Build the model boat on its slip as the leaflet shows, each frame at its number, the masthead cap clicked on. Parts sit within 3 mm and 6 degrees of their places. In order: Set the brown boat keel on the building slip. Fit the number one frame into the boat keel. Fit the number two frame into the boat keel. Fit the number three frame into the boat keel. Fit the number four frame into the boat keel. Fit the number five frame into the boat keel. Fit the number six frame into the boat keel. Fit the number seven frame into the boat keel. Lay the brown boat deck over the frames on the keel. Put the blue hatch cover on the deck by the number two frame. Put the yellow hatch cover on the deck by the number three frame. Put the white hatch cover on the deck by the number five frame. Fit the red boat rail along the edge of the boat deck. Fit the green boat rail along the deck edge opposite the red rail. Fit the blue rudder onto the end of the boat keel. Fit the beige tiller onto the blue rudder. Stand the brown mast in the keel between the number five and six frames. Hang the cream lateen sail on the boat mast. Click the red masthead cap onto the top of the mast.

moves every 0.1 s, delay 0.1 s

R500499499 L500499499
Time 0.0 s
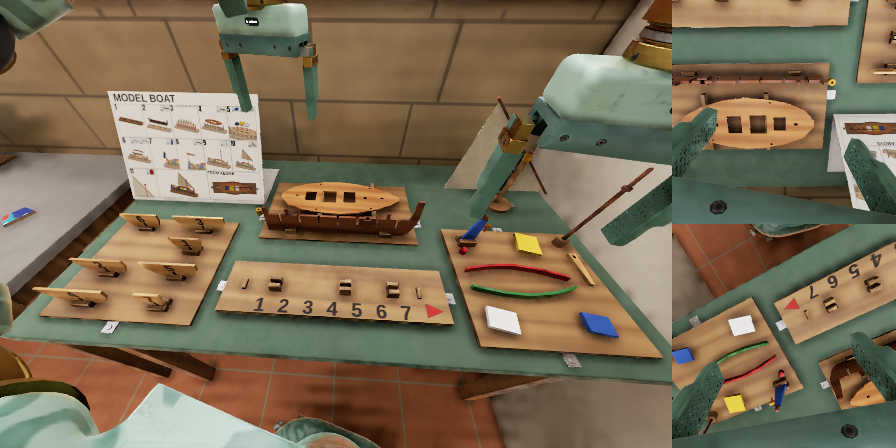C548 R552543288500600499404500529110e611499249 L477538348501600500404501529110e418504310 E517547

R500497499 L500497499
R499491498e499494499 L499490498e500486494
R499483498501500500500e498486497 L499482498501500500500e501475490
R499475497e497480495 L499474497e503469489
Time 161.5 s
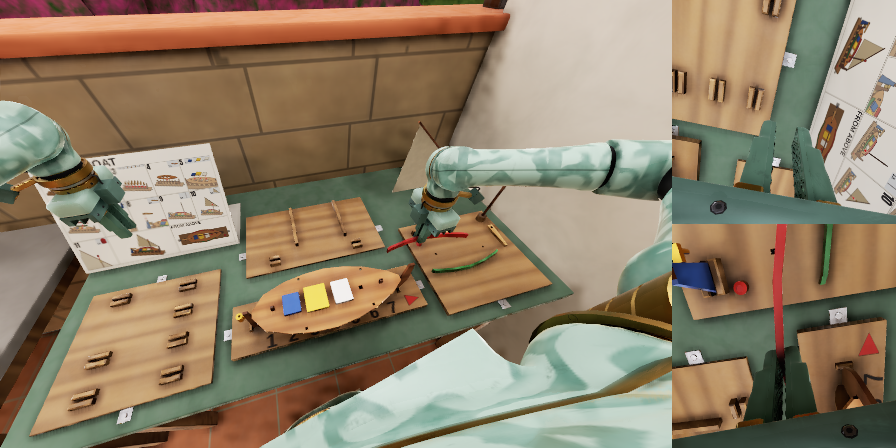C549 R552618337501600499533499405005e616542306 L388595328500600501474499597016e385544255 E476549

R448498483
R447499483
R447500484
R447500484
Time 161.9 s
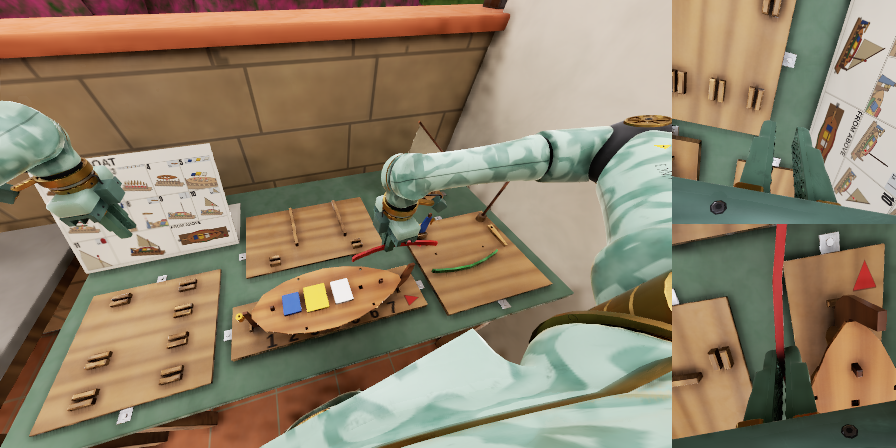C549 R528617329501600499533499405005e596543322 L388595328500600501474499597016e385544255 E476549

R447501484
R449501484
R451501484
R456502486
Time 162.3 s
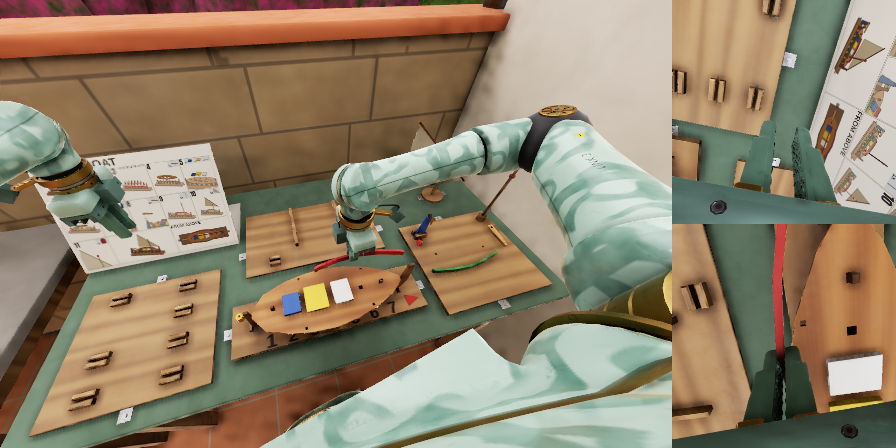C549 R506618323501600499533499405005e575544331 L388595328500600501474499597016e386544255 E476549

R462503488
R469504490
R477505492
R486507495
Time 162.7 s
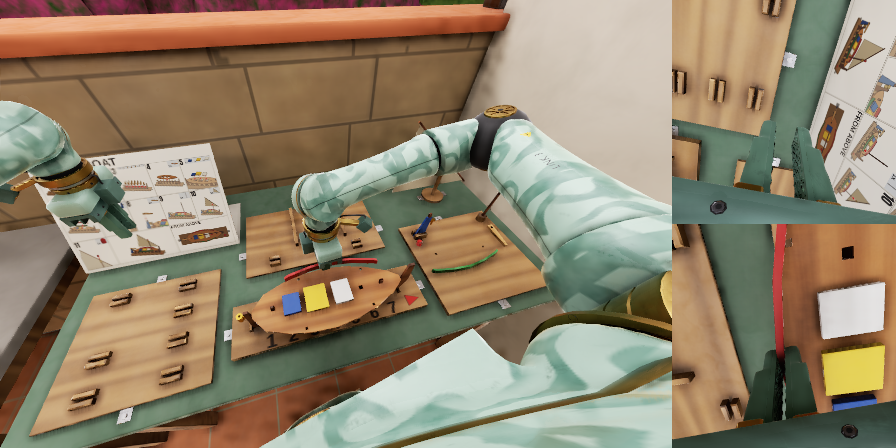C549 R493620319501600499533499405005e560545333 L388595328500600501474499597016e386544255 E476549

R493508498
R498505500
R500502499
hold
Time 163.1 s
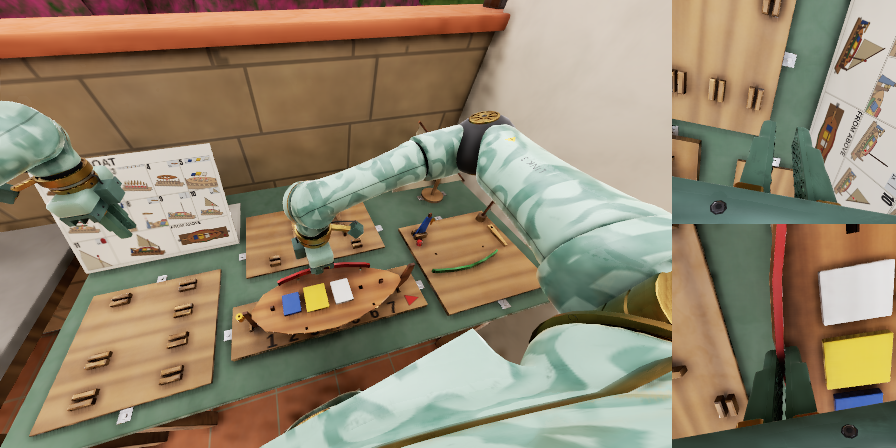C549 R491622318501600500533499405005e558547333 L388595328500600501474499597016e385544255 E476549

hold
hold
R501502500499500499500
R501504500498500499500
R501505499
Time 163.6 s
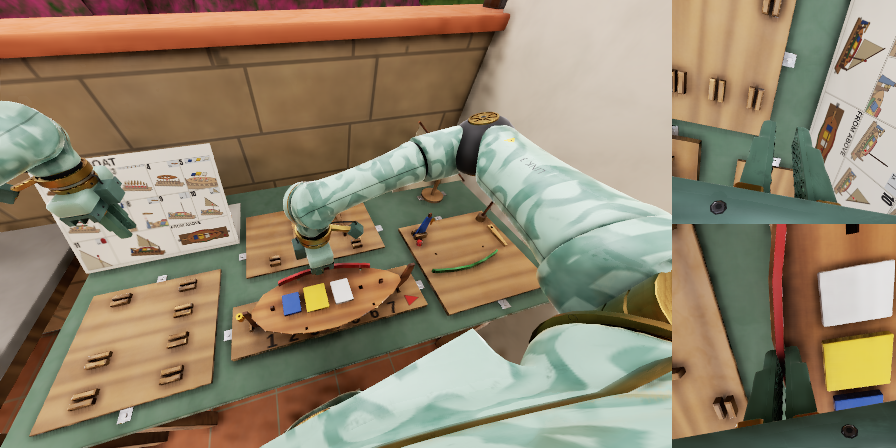C549 R491623318502600498533498406005e558548333 L388595328500600501474499597016e386544255 E476549

R500505499
R500504500
R500503500
hold
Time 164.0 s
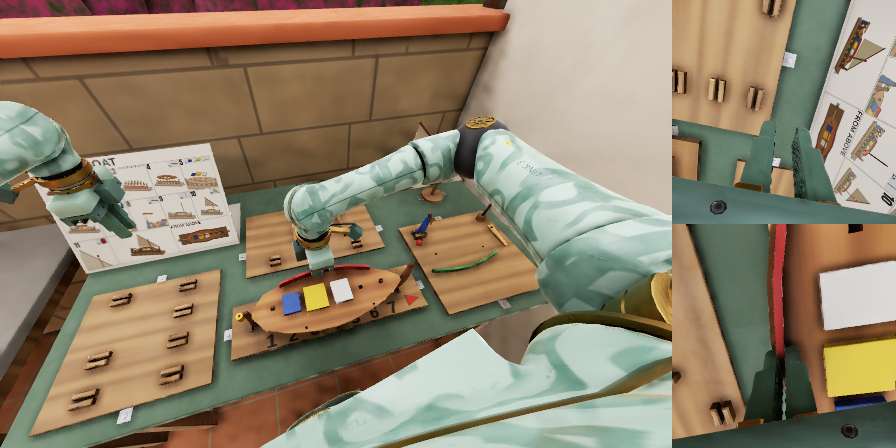C549 R491625318502600498533497405005e558549332 L388595328500600501474499597016e385544255 E476549

R501501499
hold
hold
hold
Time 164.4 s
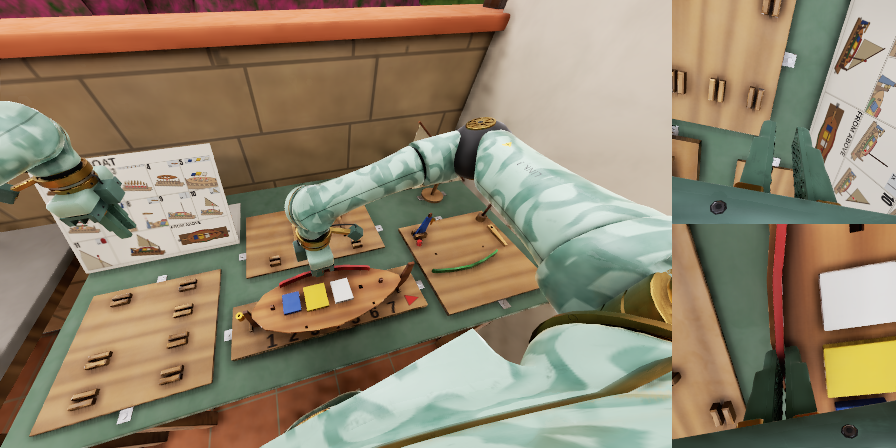C549 R491625318501600498532498405005e558549332 L388595328500600501474499597016e386544255 E476549

hold
R500500499500500500512
hold
hold
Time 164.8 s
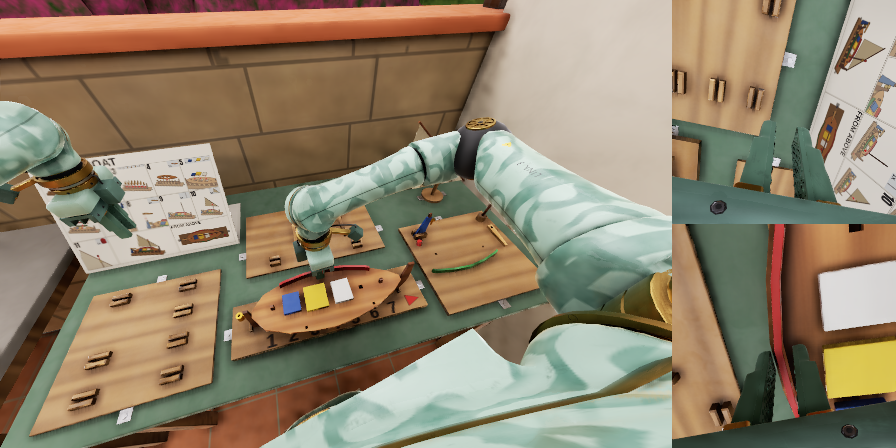C549 R491626318501600498532497405017e558549332 L388595328500600501474499597016e385544255 E476549

hold
R500498500
R501491500
R503484501
R511483502
R521486503500501500500
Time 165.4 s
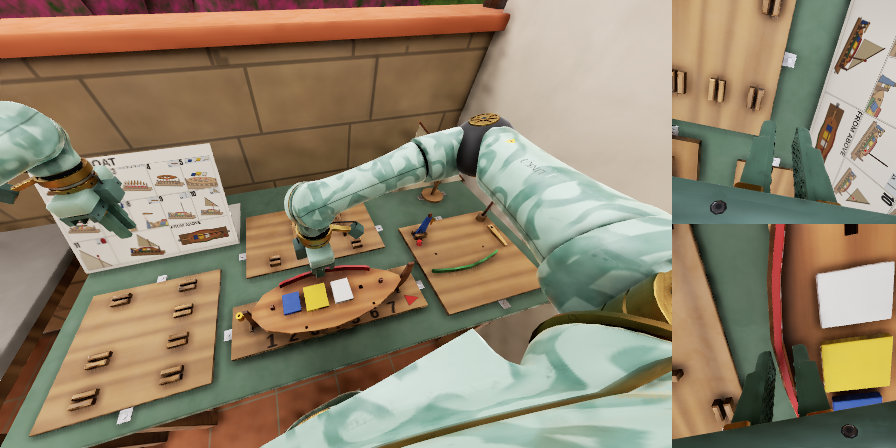C549 R492621319501600498533498405017e560546333 L388595328500600501474499597016e386544255 E476549

R534490505
R545493507500501500500
R551496508500502499500
R552498508500502499500
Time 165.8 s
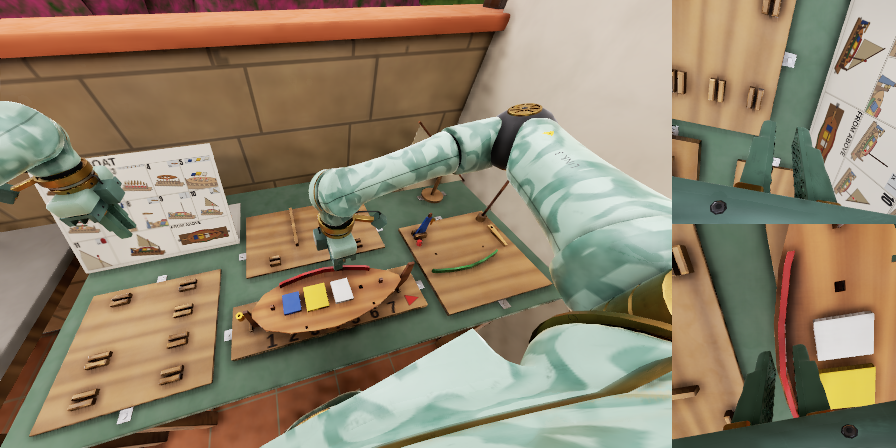C549 R507617321501600498531498405017e579543330 L388595328500600501474499597016e385544255 E476549

R552499508
R552499508500502500500
R552500508
R552500507500502499500
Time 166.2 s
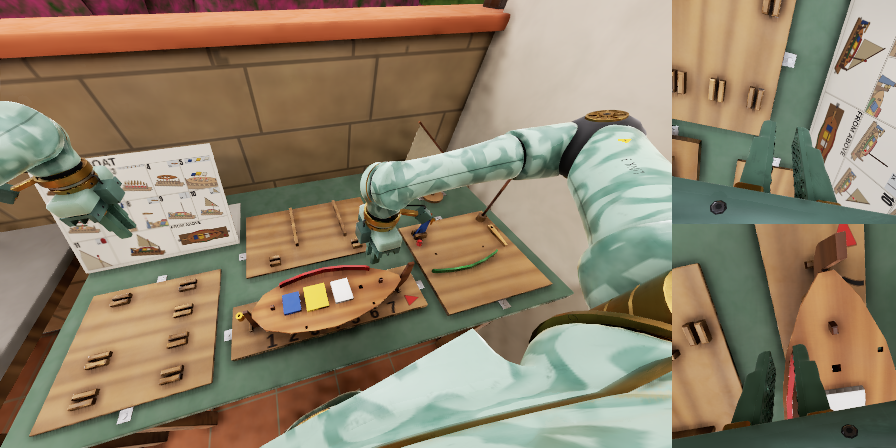C549 R528617324500600498528498404017e600543319 L388595328500600501474499597016e385544255 E476549

R553500507
R553500506501501499500
R553500506501502499500
R552499505
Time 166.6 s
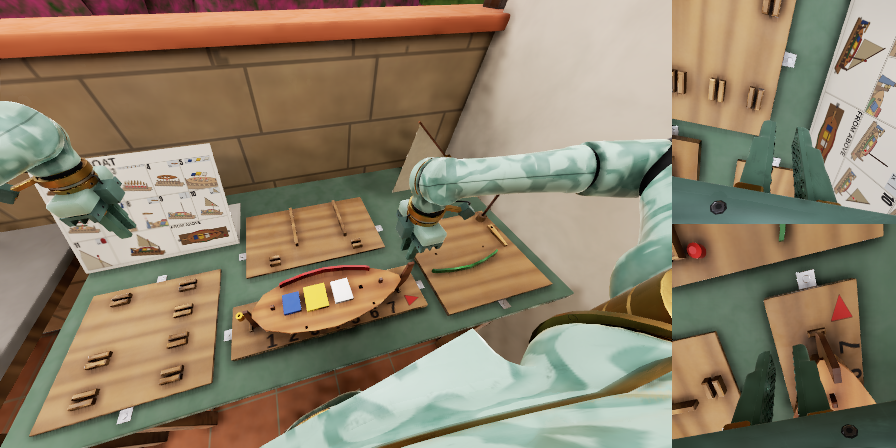C549 R548617327500600498527498404017e614543307 L388595328500600501474499597016e386544255 E476549

R552500504500502500500
R552501504
R548502503500501499500
R543504503500501499500e513499471
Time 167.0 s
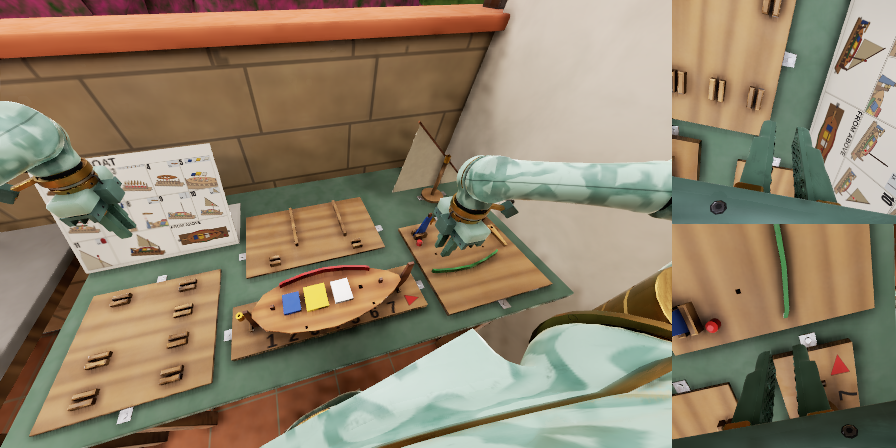C549 R572617329500600498524498403017e627541287 L388595328500600501474499597016e385544255 E476549

R537507502500502499500e509502476 Le500501500
R532511502
R527515502501501500500
R521520501
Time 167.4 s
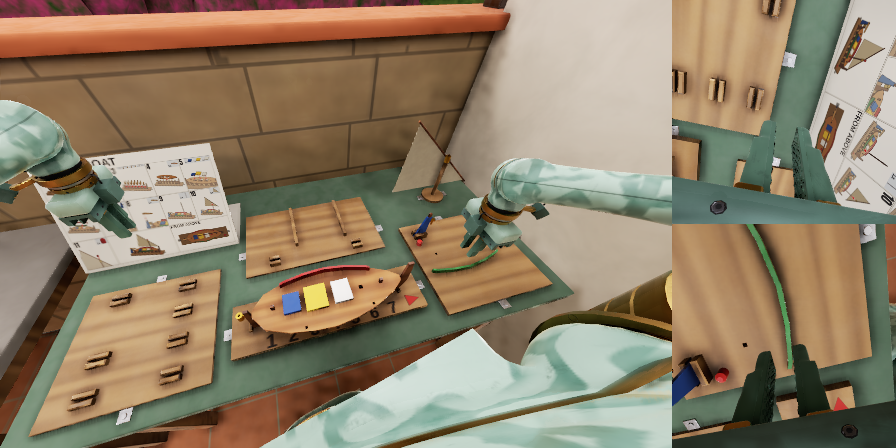C549 R586621330500600498523498403017e630542279 L388595328500600501474499597016e385544255 E476549

R515523501500501500500
R510525500
R505523500
R502518500
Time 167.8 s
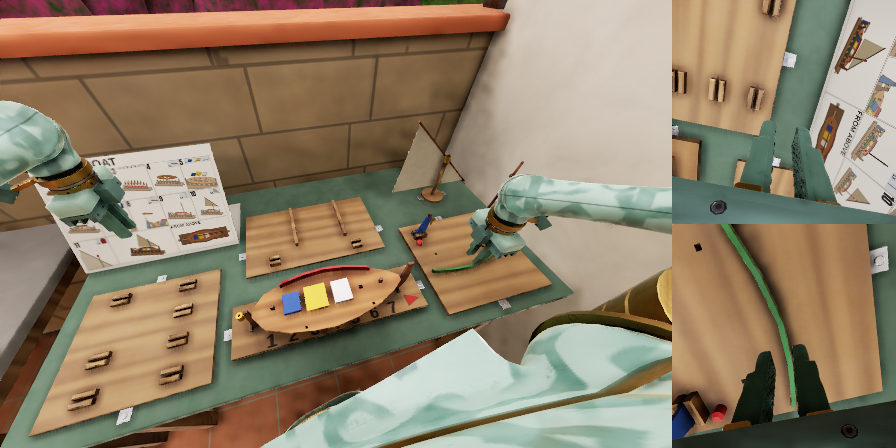C549 R592631330499600498521498402017e630542281 L388595328500600501474499597016e385544255 E476549

R500509500501501500500
hold
R500500499
hold
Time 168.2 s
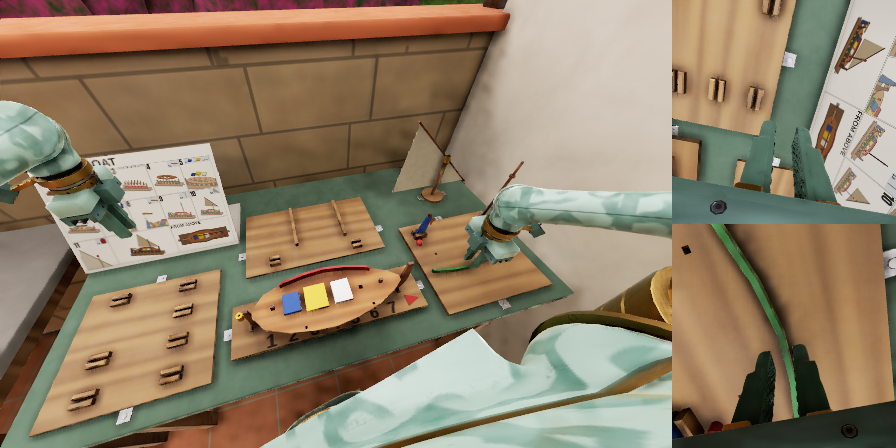C549 R592635330499600499521499402017e629542282 L388595328500600501474499597016e385544255 E476549

R500501500
R500506500
R500513499
R500516499
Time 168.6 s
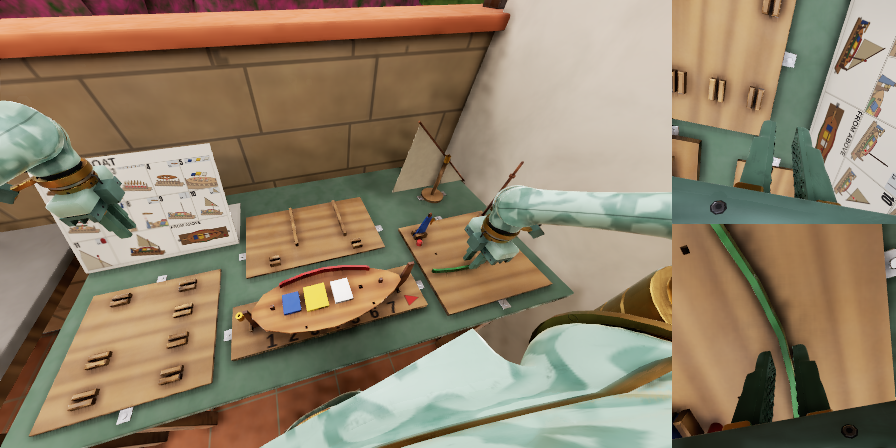C549 R592637330500600499521499402017e629542283 L388595328500600501474499597016e385544255 E476549

R500514500
R500509500
R500505499
R500502499
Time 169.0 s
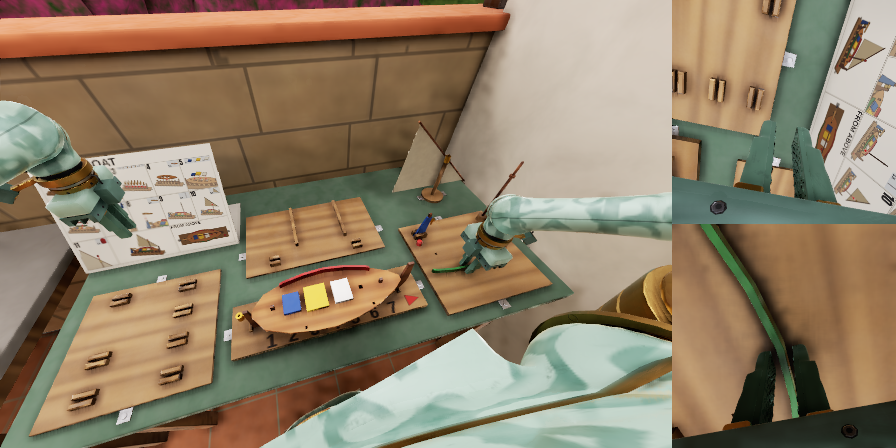C549 R592642330500600498521499402017e628543286 L388595328500600501474499597016e385544255 E476549

hold
hold
R500499500501500500483
hold
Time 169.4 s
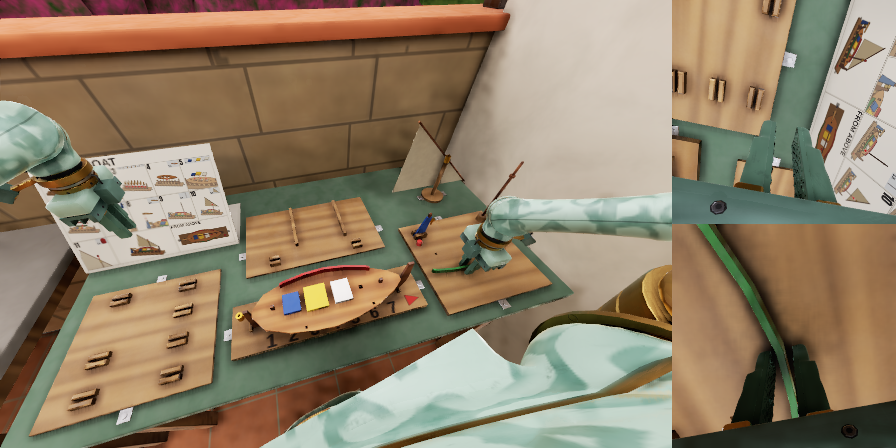C549 R592642330500600499521499402012e628543286 L388595328500600501474499597016e385544255 E476549

hold
hold
R500494499
R500483499
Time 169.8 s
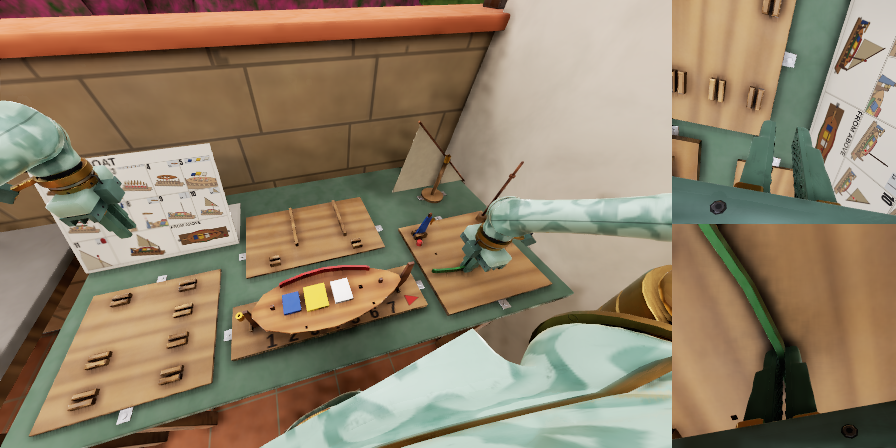C549 R592642330500600499521499402005e628543286 L388595328500600501474499597016e385544255 E476549

R497473500
R494468500
R489469499e503500492
R483471499e501501498
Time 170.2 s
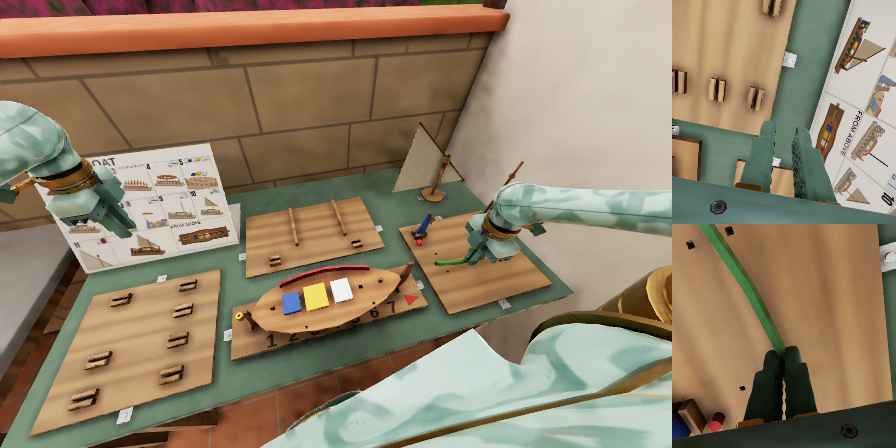C549 R591631330500600500521500402005e630541281 L388595328500600501474499597016e385544255 E476549

R478474500e498501504
R474477500499499500500e496500509
R470482499
R465486499
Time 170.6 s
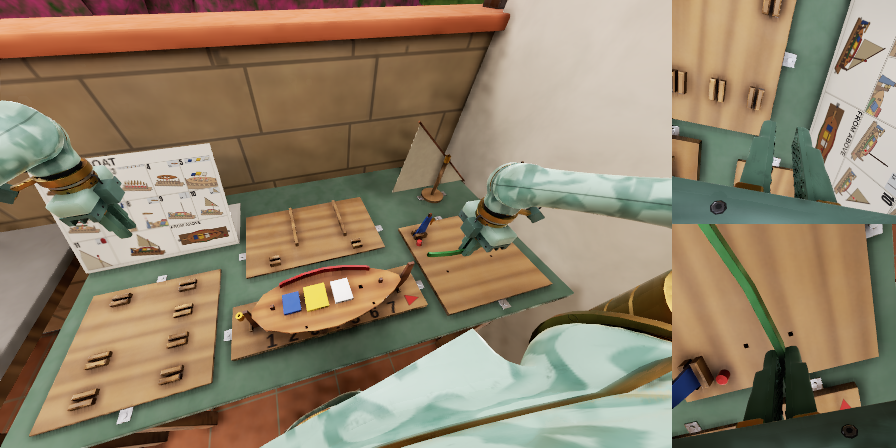C549 R579620330500600499522499402005e629542284 L388595328500600501474499597016e385544255 E476549

R461489499
R457492499
R453494499
R449497499
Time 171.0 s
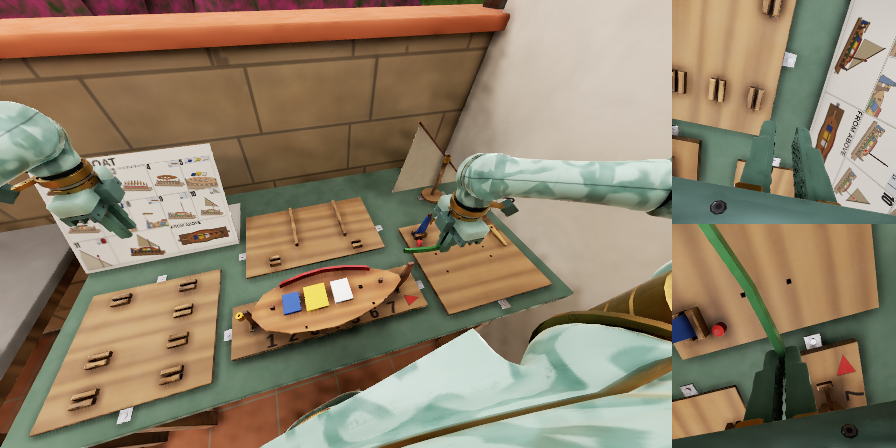C549 R562616330501600499522499402005e622542297 L388595328500600501474499597016e385544255 E476549

R448499499
R448499499e464497541
R450499497
R453499495
